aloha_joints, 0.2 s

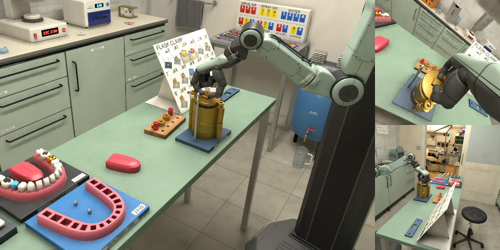R joints 54 2 118 -13 -86 24, 346 -412 1014, 4 2 -100, 17 -98 -2, 9, tips 23 36 129, 24 74 131, 8 54 76, -14 52 68. Torso joints 796. Base. Camera 1207 251 1489, -67 -57 -48, -68 73 6
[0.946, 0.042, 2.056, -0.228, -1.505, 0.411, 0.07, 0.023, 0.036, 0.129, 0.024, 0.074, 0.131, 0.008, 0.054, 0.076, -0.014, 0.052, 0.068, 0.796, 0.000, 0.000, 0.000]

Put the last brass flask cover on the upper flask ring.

[0.957, 0.041, 2.062, -0.207, -1.509, 0.399, 0.00, 0.025, 0.053, 0.120, 0.026, 0.058, 0.122, 0.008, 0.054, 0.076, -0.014, 0.052, 0.068, 0.796, 0.000, 0.000, 0.000]
